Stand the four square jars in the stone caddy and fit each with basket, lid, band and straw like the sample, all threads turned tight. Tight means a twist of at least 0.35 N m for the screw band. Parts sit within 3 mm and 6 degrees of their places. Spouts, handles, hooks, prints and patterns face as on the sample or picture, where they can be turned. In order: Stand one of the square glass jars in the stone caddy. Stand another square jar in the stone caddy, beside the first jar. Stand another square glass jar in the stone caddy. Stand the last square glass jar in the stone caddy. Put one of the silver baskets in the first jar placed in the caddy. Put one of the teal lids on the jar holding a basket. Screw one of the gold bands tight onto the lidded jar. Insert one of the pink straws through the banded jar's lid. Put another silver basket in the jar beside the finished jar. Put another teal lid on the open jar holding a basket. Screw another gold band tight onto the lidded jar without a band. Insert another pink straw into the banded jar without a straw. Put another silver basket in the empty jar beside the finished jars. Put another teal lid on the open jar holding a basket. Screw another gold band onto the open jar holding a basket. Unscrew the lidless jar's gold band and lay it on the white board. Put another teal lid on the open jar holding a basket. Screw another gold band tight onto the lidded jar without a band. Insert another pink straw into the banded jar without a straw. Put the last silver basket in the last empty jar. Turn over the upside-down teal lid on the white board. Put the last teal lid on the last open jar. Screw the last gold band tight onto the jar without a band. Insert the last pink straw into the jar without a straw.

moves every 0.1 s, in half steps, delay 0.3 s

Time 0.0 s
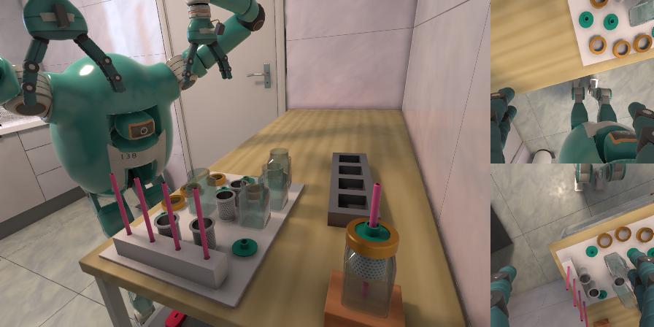C522 R418510381500600500571500571126t500425646i512574647m488574647e349470359 L470514454501600501430501429126t500575645i512426647m488426647e507471516

hold
R500502500 L500502500
Re498494501 Le501494502
R500502500e496486501 L500502500e499486504
R500502500e494476502 Le498478507
Re492472502 L502504499e498474507
Re493466504 Le496468508
R500504500e494462506 Le494464508
Re492458509 Le490460509
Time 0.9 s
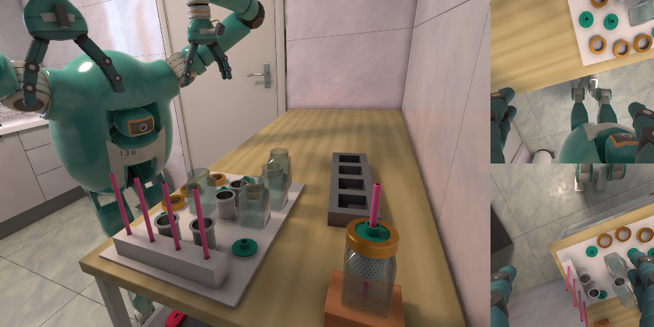C522 R418510381500600500571500571126t500425646i512574647m488574647e348465360 L470514454501600501430501429126t500575645i512426647m488426647e507466517

Re494456513 Le489458510
Re495458512 Le488460508
Re496462514 Le487464506
R499500498e496466514 L500500500e487468506
R499500498e499476511 Le489476506
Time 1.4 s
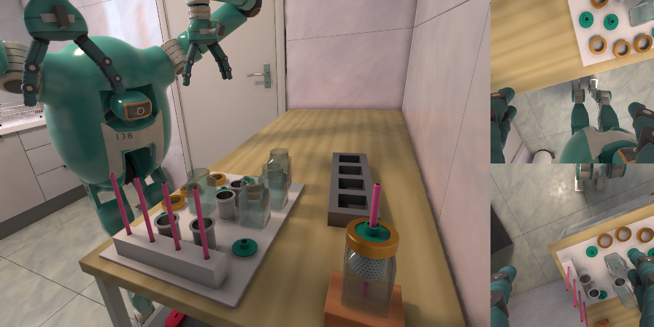C522 R418510381500600500571500571126t500425646i512574647m488574647e346454362 L470514454500600501430501429126t500575645i512426647m488426647e504456520

R500492500e497478511 L500494500
Re499492504 L501502502
hold
hold
R500496500
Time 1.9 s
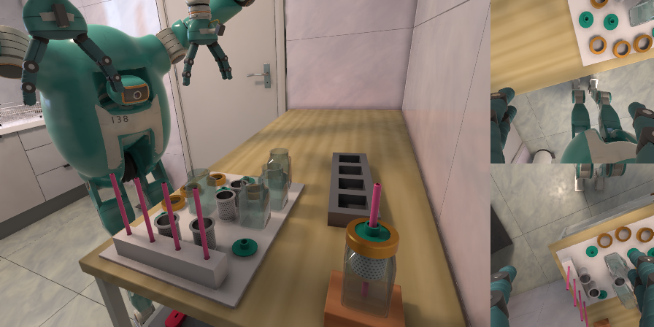C522 R418510381500600500571500571126t500425646i512574647m488574647e345447365 L470514454500600501430501429126t500575645i512426647m488426647e501450521

hold
hold
B500500497
B502501487
B504503472
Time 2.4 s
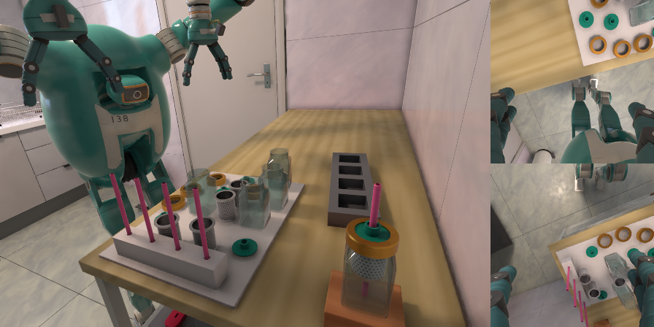C522 R418510381500600500571500571126t500425646i512574647m488574647e345447365 L470514454500600501430501429126t500575645i512426647m488426647e501450521

B505505458
B506506447
B508506437
B509506430
B509507427
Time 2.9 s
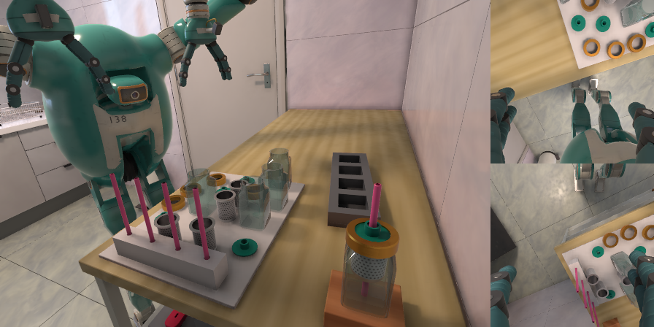C522 R411510377500600500577500564126t500425646i512574647m488574647e334448370 L469514446500600501423501436126t500575645i512426647m488426647e508450506

B509507426
B509507429
B508507434
B507506443
B506504453
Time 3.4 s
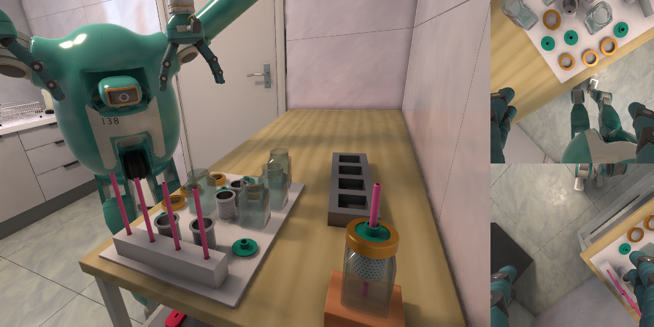C522 R387510373500600500591500541126t500425646i512574647m488574647e311447386 L462514423500600501409501458126t500575645i512426647m488426647e515450471

B504503466
B502502480
hold
hold
hold
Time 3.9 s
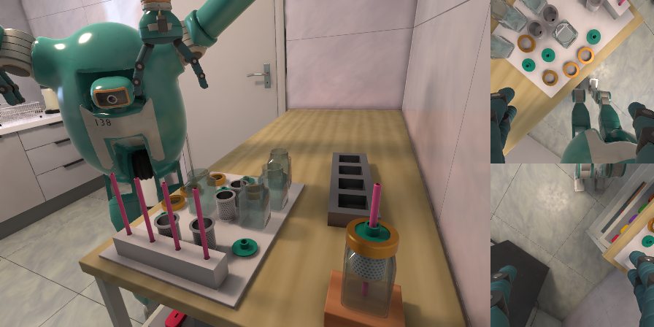C522 R371510373500600500597500524126t500425646i512574647m488574647e300447398 L453514409501600501403501475126t500575645i512426647m488426647e515450450

hold
L507520489500494500500t500497500i500503500m500503500
L517542475500484500500t500489500i500511500m500511500
L527566460500472500500t500488500i500512500m500512500
L534582449500462500500t500490500i500511500m500511500
